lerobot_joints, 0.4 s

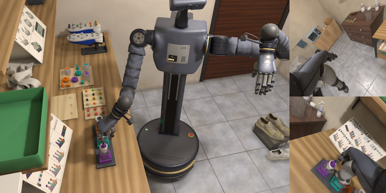R joints 33 8 -8 97 -23 -104 47, 597 -307 165, 4 -5 -100, 60 -79 6, 13, tips 15 27 124, 15 66 125, 7 44 74, -10 40 66, -22 39 59. L joints 114 79 -69 118 91 -98 39, 420 355 471, 0 0 -100, -100 0 0, 96, tips 15 12 123, 21 -106 124, 4 -106 125, -13 -107 122, -28 -104 102. Torso joints 741. Base. Camera 1352 -9 1184, -73 -10 -68, -15 99 1
{"right_j1.pos": 32.7, "right_j2.pos": 8.4, "right_j3.pos": -8.0, "right_j4.pos": 97.2, "right_j5.pos": -22.5, "right_j6.pos": -104.1, "right_j7.pos": 47.1, "right_grip.pos": 13, "right_thumb_x.pos": 14.9, "right_thumb_y.pos": 27.0, "right_thumb_z.pos": 124.2, "right_index_x.pos": 15.5, "right_index_y.pos": 66.0, "right_index_z.pos": 125.4, "right_middle_x.pos": 6.6, "right_middle_y.pos": 43.8, "right_middle_z.pos": 73.7, "right_ring_x.pos": -9.6, "right_ring_y.pos": 40.1, "right_ring_z.pos": 66.1, "right_little_x.pos": -21.5, "right_little_y.pos": 39.4, "right_little_z.pos": 59.4, "left_j1.pos": 113.8, "left_j2.pos": 79.1, "left_j3.pos": -69.4, "left_j4.pos": 118.2, "left_j5.pos": 91.5, "left_j6.pos": -97.9, "left_j7.pos": 38.7, "left_grip.pos": 100, "left_thumb_x.pos": 15.0, "left_thumb_y.pos": 12.0, "left_thumb_z.pos": 123.1, "left_index_x.pos": 21.1, "left_index_y.pos": -105.7, "left_index_z.pos": 124.2, "left_middle_x.pos": 4.0, "left_middle_y.pos": -106.2, "left_middle_z.pos": 125.3, "left_ring_x.pos": -12.5, "left_ring_y.pos": -106.9, "left_ring_z.pos": 121.5, "left_little_x.pos": -28.1, "left_little_y.pos": -104.4, "left_little_z.pos": 102.2, "t1.pos": 740.6, "forward.pos": 0.0, "left.pos": 0.0, "turn_left.pos": 0.0}

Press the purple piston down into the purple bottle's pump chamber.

{"right_j1.pos": 30.8, "right_j2.pos": 8.1, "right_j3.pos": -8.0, "right_j4.pos": 96.1, "right_j5.pos": -22.5, "right_j6.pos": -102.1, "right_j7.pos": 48.2, "right_grip.pos": 14, "right_thumb_x.pos": 14.7, "right_thumb_y.pos": 27.0, "right_thumb_z.pos": 124.1, "right_index_x.pos": 14.5, "right_index_y.pos": 67.0, "right_index_z.pos": 125.4, "right_middle_x.pos": 6.5, "right_middle_y.pos": 44.2, "right_middle_z.pos": 73.1, "right_ring_x.pos": -9.7, "right_ring_y.pos": 40.0, "right_ring_z.pos": 65.6, "right_little_x.pos": -21.7, "right_little_y.pos": 39.5, "right_little_z.pos": 58.9, "left_j1.pos": 113.8, "left_j2.pos": 78.5, "left_j3.pos": -69.5, "left_j4.pos": 117.9, "left_j5.pos": 91.2, "left_j6.pos": -98.0, "left_j7.pos": 38.9, "left_grip.pos": 100, "left_thumb_x.pos": 15.0, "left_thumb_y.pos": 12.0, "left_thumb_z.pos": 123.1, "left_index_x.pos": 21.1, "left_index_y.pos": -105.7, "left_index_z.pos": 124.2, "left_middle_x.pos": 4.0, "left_middle_y.pos": -106.2, "left_middle_z.pos": 125.3, "left_ring_x.pos": -12.5, "left_ring_y.pos": -106.9, "left_ring_z.pos": 121.5, "left_little_x.pos": -28.1, "left_little_y.pos": -104.4, "left_little_z.pos": 102.2, "t1.pos": 740.0, "forward.pos": 0.0, "left.pos": 0.0, "turn_left.pos": 0.0}
